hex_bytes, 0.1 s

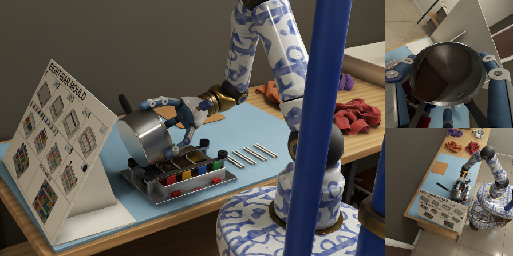R -75 544 1171, -81 24 -54, -59 -43 68, 127, tips 0 -72 147, 65 33 149, -62 31 148. Base. Camera 701, 2 41 91, 100 -4 0

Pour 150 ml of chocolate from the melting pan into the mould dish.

8058028147F282480736E800800800800800800800800800800800800
